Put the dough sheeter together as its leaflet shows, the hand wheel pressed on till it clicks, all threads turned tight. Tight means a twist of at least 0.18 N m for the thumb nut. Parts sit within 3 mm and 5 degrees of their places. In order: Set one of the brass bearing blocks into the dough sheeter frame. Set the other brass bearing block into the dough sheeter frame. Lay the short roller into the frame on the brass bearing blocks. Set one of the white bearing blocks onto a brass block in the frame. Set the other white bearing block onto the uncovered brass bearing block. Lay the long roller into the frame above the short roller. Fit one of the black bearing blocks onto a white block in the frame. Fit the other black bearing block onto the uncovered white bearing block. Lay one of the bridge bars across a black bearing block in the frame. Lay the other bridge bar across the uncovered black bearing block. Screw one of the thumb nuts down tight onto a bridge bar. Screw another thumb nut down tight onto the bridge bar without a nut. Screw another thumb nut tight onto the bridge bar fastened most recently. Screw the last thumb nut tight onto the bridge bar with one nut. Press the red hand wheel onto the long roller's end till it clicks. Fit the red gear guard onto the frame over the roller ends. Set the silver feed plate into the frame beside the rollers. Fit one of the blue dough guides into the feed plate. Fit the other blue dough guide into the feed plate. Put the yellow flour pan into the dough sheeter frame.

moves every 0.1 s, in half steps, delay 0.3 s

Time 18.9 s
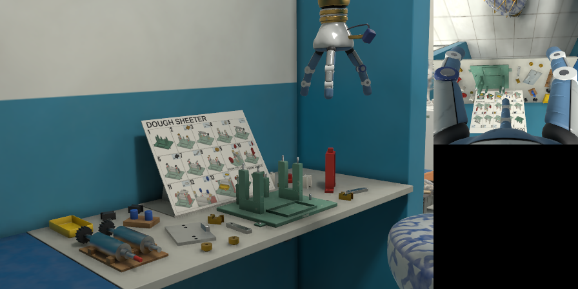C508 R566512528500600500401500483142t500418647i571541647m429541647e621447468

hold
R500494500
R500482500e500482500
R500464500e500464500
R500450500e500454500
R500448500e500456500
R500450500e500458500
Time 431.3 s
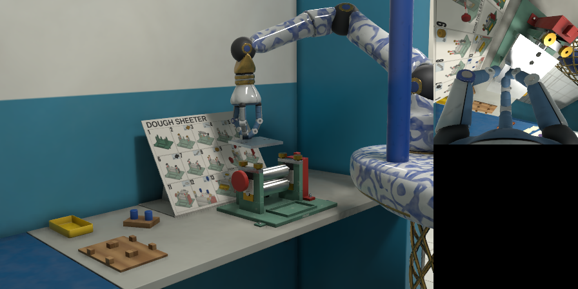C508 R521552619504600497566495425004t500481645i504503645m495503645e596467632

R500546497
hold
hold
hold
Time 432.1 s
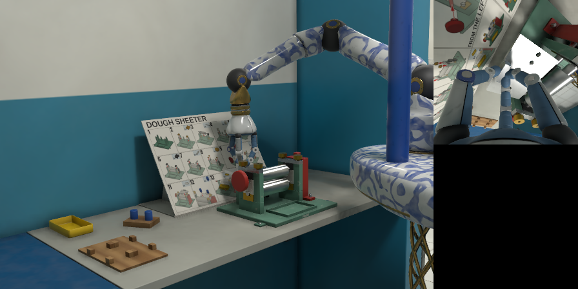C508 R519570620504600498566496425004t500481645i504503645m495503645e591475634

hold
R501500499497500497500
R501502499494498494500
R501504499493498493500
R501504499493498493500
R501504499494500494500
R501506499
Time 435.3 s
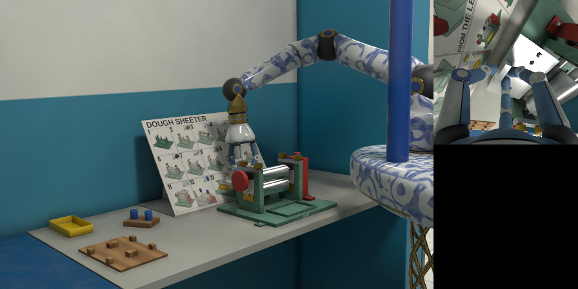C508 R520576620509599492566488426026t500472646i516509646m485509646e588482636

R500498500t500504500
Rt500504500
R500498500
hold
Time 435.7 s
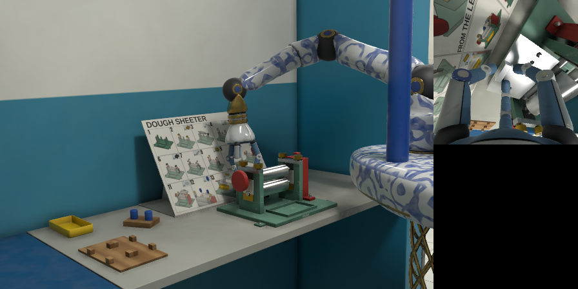C508 R520576620509599492566488426030t500475647i520511647m481511647e588482636

hold
R499472507501508501500t500498500i502501500m498501500
R497446517501516501500
R497444525503526503500m499501500
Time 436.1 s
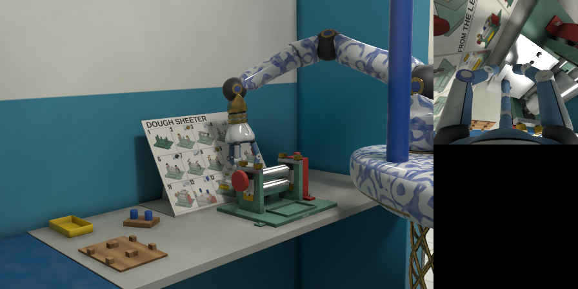C508 R520576620509599492566488426028t500478647i519511647m481511647e588482636

R494462528503530503500
R494480520501520501500
hold
hold
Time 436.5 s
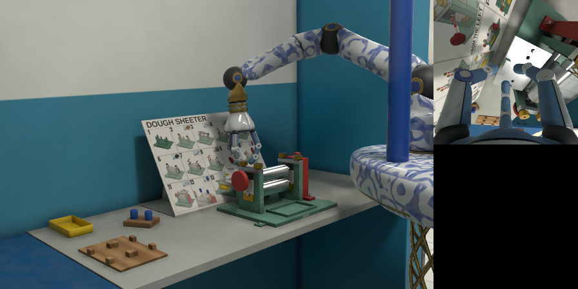C508 R519567624506600493554491416032t500476647i521512647m479512647e591476635

hold
B499501500
B498503500
B495506500
B492510500
B489514500
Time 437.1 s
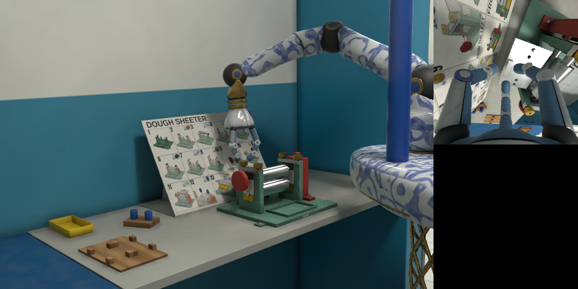C508 R518566625506600493551491414032t500476647i521512647m479512647e591476635

B487517500
B484520500
B482523500
B480526500
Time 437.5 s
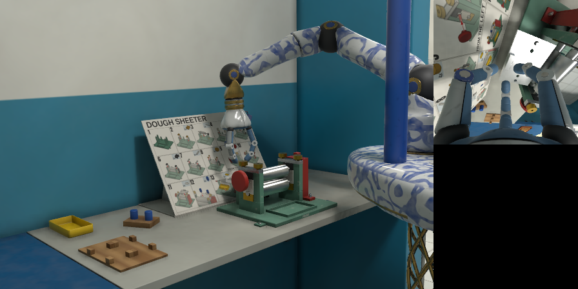C508 R514566621506600493551491414032t500476647i521512647m479512647e586476630

B478528500
B476530500
B474532500
B473534500
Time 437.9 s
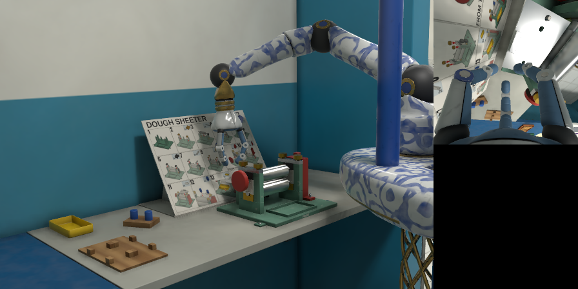C508 R506566612506600493551491414032t500476647i521512647m479512647e577476620

B473534500
B472535500
B471536500
B472536500
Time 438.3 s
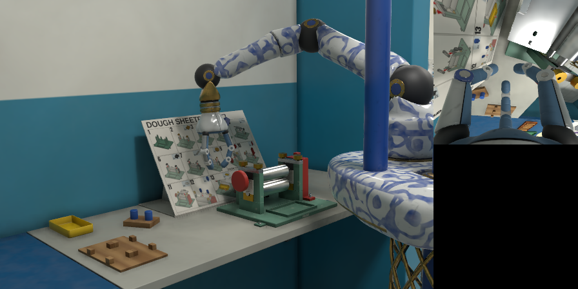C508 R493566597506600493551491414032t500476647i521512647m479512647e566476607

B472536500
B472535500
B472535500
B474533500
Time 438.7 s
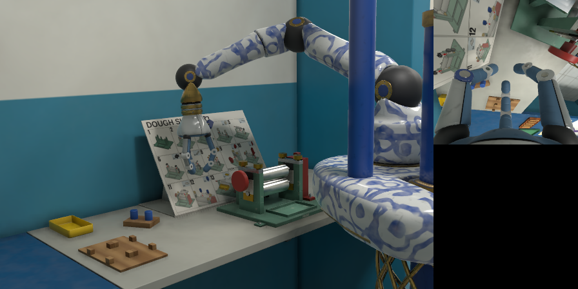C508 R482566584506600493551491414032t500476647i521512647m479512647e553476593

B476532500
B477529500
B478527500
B480525500
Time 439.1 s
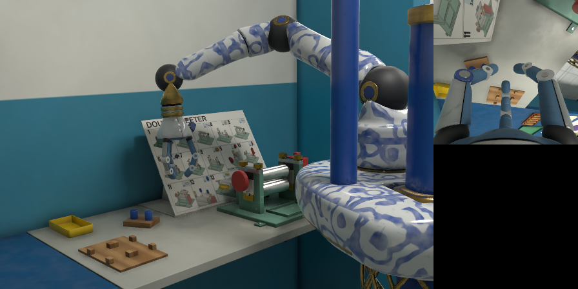C508 R469566569506600493551491414032t500476647i521512647m479512647e542476579

B483522500
B486519500
B488515500
B490512500
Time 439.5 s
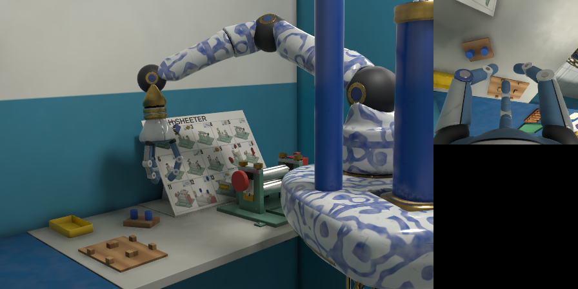C508 R460566559506600493551491414032t500476647i521512647m479512647e533476569

B493509500
B496506500
hold
hold
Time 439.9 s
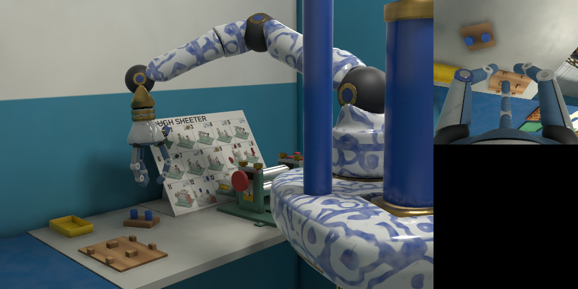C508 R456566554506600493551491414032t500476647i521512647m479512647e528476564

hold
hold
R497518520503522503500
R495538545507546504500
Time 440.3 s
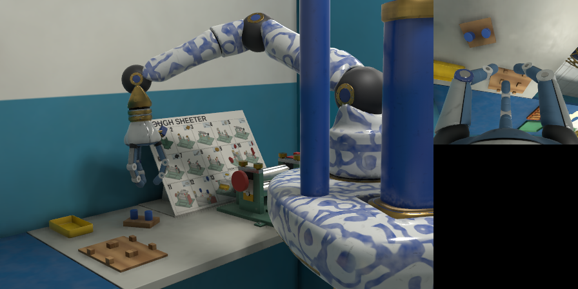C508 R455566554506600493551491414032t500476647i521512647m479512647e528476564

R492558565510566504500
R489570571511574503500
R492566557508560503500
R496552538507540501500
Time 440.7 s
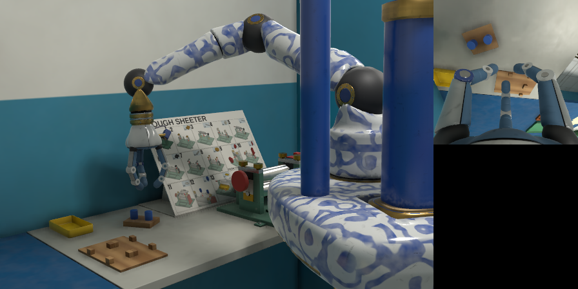C508 R454571560503600495532494405032t500476647i521512647m479512647e527478565

R500530517504518501500
hold
hold
hold
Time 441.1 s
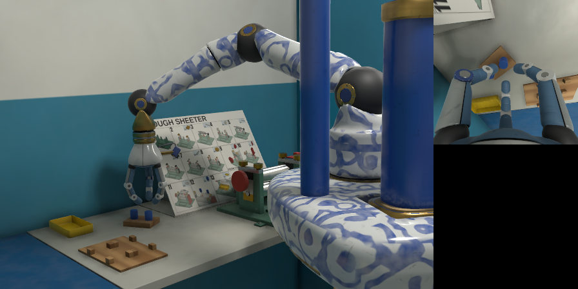C508 R453584570501600500494500400032t500476647i521512647m479512647e524483565

hold
R499518499500502500500
R499536499
R499542499
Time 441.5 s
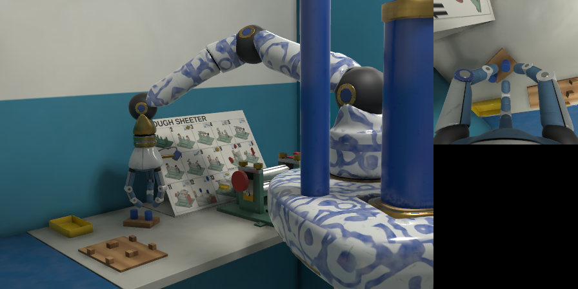C508 R453584570501600500494500400032t500476647i521512647m479512647e524483565

R500534500
R500520500
hold
hold
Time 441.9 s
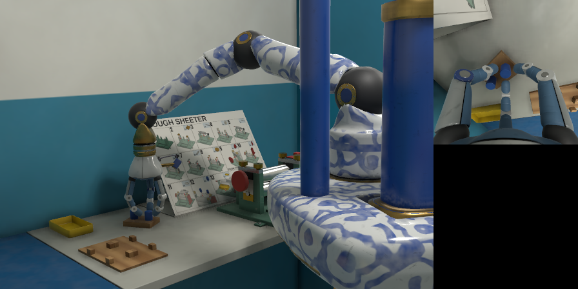C508 R453592570501600500493500400032t500476647i521512647m479512647e522488565

hold
Rt500505500i495497500m505497500
hold
Rt500505500i495497500
Rt500505500i495497500m505497500
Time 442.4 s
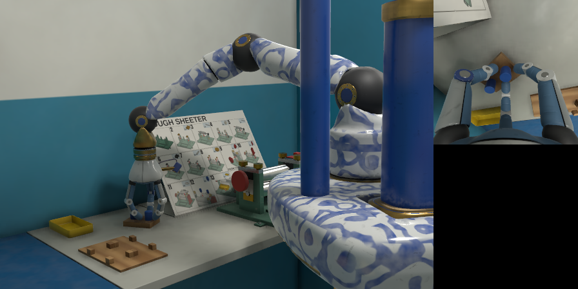C508 R453592570501600500493500400028t500478647i519511647m481511647e522488565

Rt500505500i495497500
Rt500505498i493496497m507496497
Rt500509495i487492492m512493493
Rt500513493i483490489m517490489
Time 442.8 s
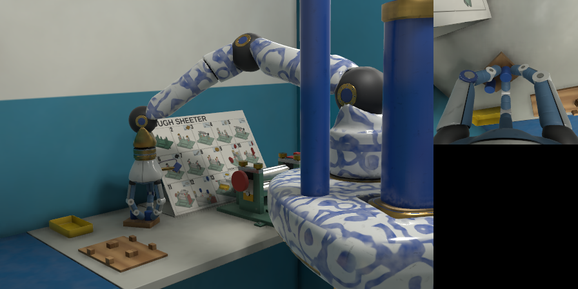C508 R453592570501600500493500400018t500483647i515509648m486509647e522488565

Rt500513493
Rt500514493i483490489m517491489
hold
hold
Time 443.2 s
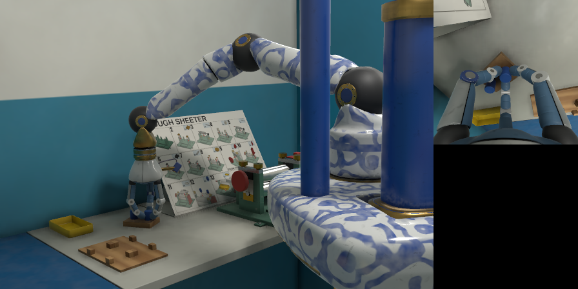C508 R453592570501600500493500400015t500484646i514508646m487507646e522488565

hold
hold
R504482501
R510450504500502500500
R533430518500504500500e542450511
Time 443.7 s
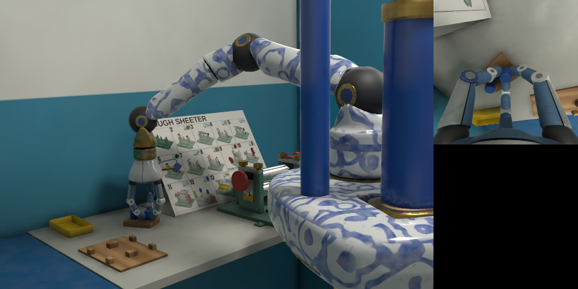C508 R453592570501600500493500400015t500484646i514508646m487507646e522488565

R571430539500508500500e572438524
R599438556500512500500t500515492i481489488m518490489
R611442562499512499500
R612442560499512499500
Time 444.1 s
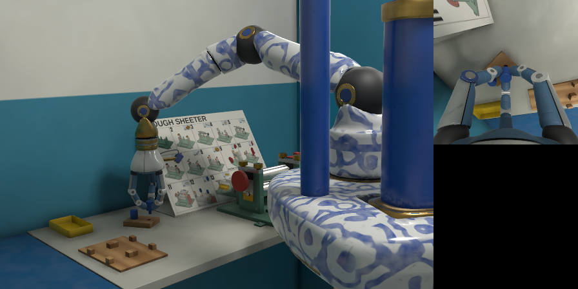C508 R457582573500600501492501400015t500484646i514508646m487508646e530479567

R612442560499512499500
R612444560499512499500
R611444562499512499500
R611446562499514499500
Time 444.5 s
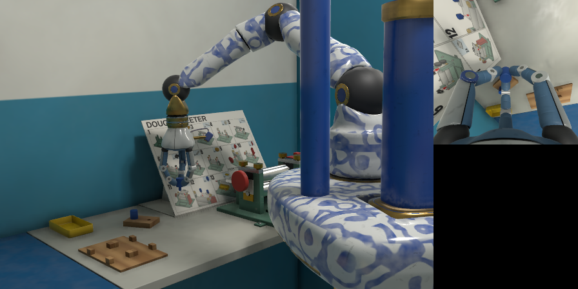C508 R479570585500600501483501401015t500484646i513508646m487508646e551465570

R612450560499514499500e586468487
R606480557499512499500e575486495
R591528550499510499500
R562564536
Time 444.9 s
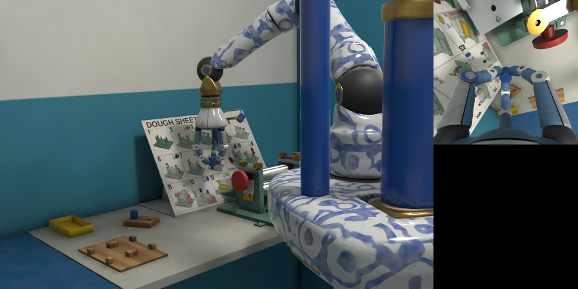C508 R502559597500600500474500404015t500484646i513508646m487508646e569456567

R530572518501504499500
R510554504
R500526497
R499506499
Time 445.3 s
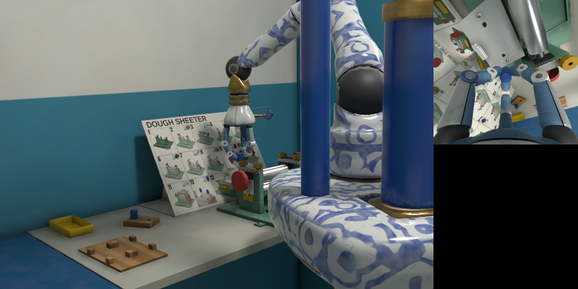C508 R519567606500600499468499405015t500484646i513508646m487508646e576460570

hold
hold
hold
hold
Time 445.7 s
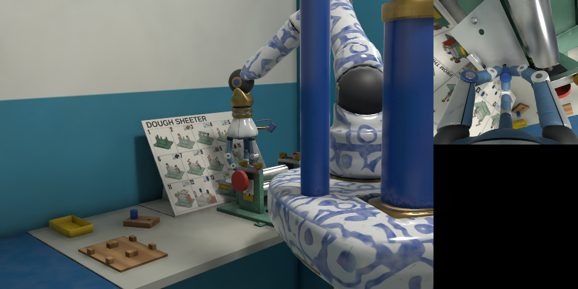C508 R519570606501600500467500405015t500484646i513508646m487508646e575461571

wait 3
R500500500
R501504501499500499500
R501506504
R500510503
R500510500
R501510499
R500510500
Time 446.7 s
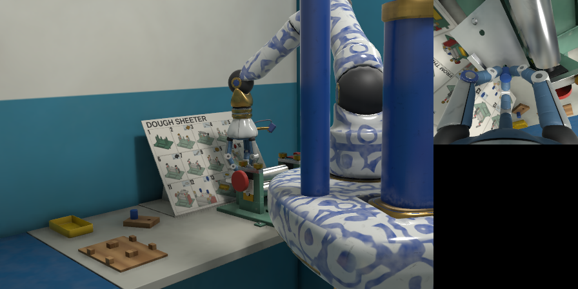C508 R519571607501600499467500405015t500484646i513508646m487508646e575462572

R500512500
R500512500
R500512500
R500508500
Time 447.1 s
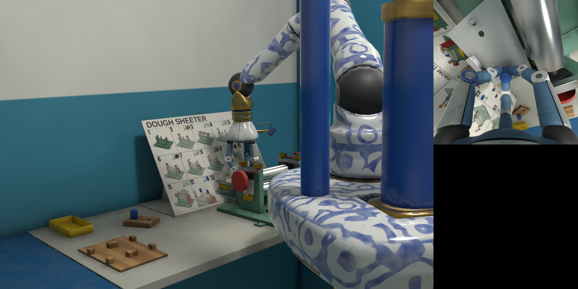C508 R519574607501600500467500405015t500484646i513508646m487508646e574463573

hold
hold
Rt500511495i486492492m514492493
Rt500504499i495497498m505497498
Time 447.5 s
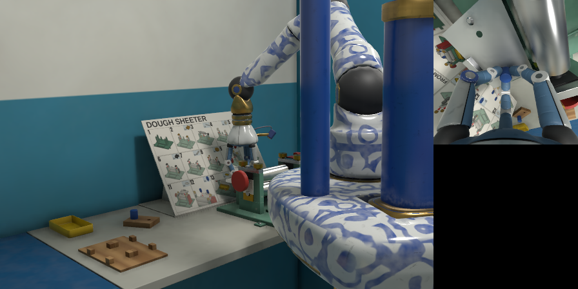C508 R519576607501600499467500405015t500484646i513508646m487508646e574464574

Rt500499500i501500500m499500500
Rt500499500i501500500m499501500
Rt500498499i501501499m499501499
Rt500498499i502501499m498501499
Rt500498500
hold
Ri502501501m498501501
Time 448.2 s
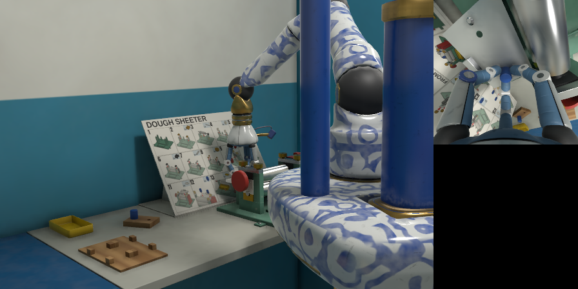C508 R519576607501600500467500405021t500481646i516509646m484509646e574464574

Rt500499501
hold
Rt500499500
Rt500499500
Rm499501500
hold
R500494500t500497500i503502500m497502500
R499462499
R493426496
R466406483
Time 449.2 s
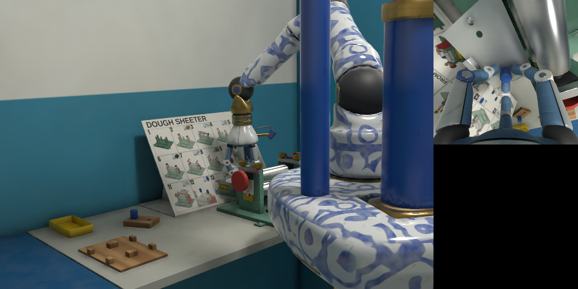C508 R519575607501600499467500405029t500477647i519511647m481511646e574464574

R433414471
R404458458
R384504450e425522510
R378536447e412540517
